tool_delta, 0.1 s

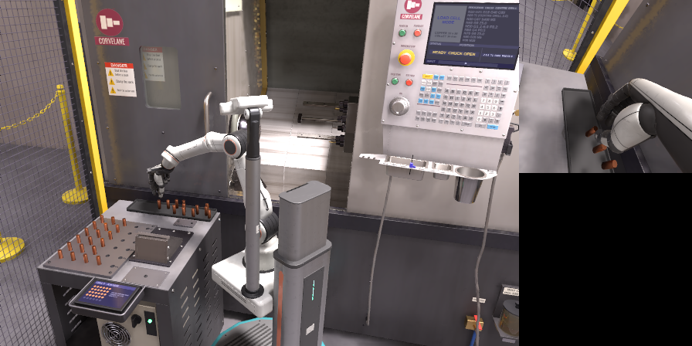R -508 919 1846, -5 100 6, -61 -8 79, 18, tips 21 47 177, 34 86 178, 8 86 178, -14 57 94, -30 56 84. Base. Camera 1863, 0 40 92, 100 -1 0

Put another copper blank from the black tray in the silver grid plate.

R494505503499499501501t500500500i500500500m500500500r500500500l500500500 B500500500
